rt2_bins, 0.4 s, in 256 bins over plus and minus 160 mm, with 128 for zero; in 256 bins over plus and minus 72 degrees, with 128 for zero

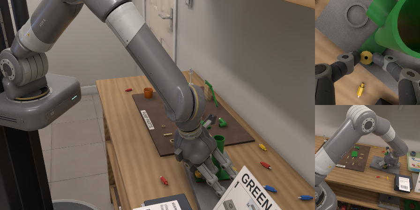R 660 -28 62, 10 33 -94, 91 -41 -4, 19, tips 0 -25 175, 30 117 163, 0 18 177, -30 117 164. Camera 818 -793 675, -31 83 -46, 94 35 0

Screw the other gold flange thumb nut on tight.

0 127 128 128 128 128 109 213 128 117 131 128 134 123 128 143 133 128 133 124
